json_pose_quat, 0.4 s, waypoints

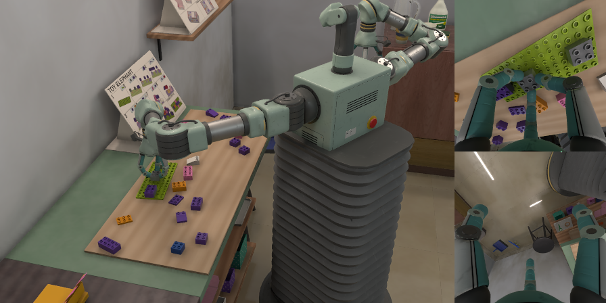R 261 -428 239, 0 0 -100, 37 93 0, 142, tips 0 -82 147, 71 41 147, -71 41 147. L 398 498 50, -1 1 -100, 69 -73 -2, 25, tips 0 17 143, 20 -9 145, -21 -9 145. Base. Camera -963 1225 1056, 68 -52 -52, -62 -78 -3
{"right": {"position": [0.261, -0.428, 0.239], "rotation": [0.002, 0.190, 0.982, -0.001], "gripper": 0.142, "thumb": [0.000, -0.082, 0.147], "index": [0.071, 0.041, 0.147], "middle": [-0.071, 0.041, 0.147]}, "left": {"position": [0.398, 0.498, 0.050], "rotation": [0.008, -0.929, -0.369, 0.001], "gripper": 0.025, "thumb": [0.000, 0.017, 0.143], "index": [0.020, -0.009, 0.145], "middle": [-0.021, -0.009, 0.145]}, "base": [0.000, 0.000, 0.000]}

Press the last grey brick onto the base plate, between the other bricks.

{"right": {"rotation": [0.002, 0.190, 0.982, 0.000]}, "left": {"position": [0.397, 0.498, 0.040], "rotation": [0.032, -0.931, -0.364, 0.012], "gripper": 0.011, "thumb": [0.000, 0.001, 0.134], "index": [-0.012, 0.004, 0.125], "middle": [0.011, 0.004, 0.125]}}
